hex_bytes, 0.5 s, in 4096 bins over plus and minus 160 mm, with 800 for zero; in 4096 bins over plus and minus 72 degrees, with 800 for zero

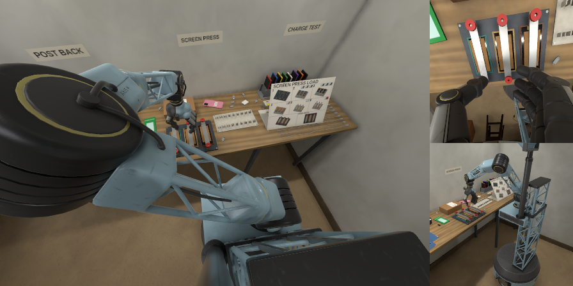R -172 622 493, -1 100 1, 100 1 3, 56, tips 0 -41 176, 30 39 178, 0 39 178, -30 39 178. Base. Camera 806, 0 85 53, 100 0 0

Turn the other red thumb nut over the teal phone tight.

7E28177EF8008008008148007C0800800845800800845800800843800800800800
